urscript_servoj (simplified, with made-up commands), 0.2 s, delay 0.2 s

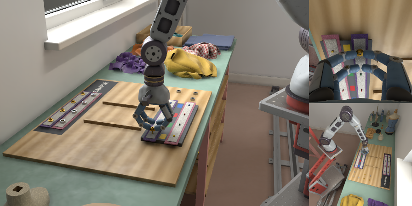R joints 48 41 118 0 21 13, 597 -359 42, 0 0 -100, 48 -88 0, 12, tips 19 -15 131, 18 13 131, -18 10 130, -18 -10 130. Torso joints 417. Base. Camera 1322 362 581, -65 -64 -41, -71 71 0
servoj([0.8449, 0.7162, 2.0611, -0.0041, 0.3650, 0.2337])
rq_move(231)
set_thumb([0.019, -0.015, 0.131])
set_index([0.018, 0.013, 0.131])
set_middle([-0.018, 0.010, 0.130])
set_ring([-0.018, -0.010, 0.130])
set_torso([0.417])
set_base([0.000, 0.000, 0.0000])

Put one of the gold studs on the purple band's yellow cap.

servoj([0.8485, 0.7297, 2.0571, 0.0008, 0.3544, 0.2257])
rq_move(255)
set_thumb([0.019, -0.012, 0.130])
set_index([0.018, 0.010, 0.130])
set_middle([-0.018, 0.010, 0.131])
set_base([0.000, 0.000, 0.0001])
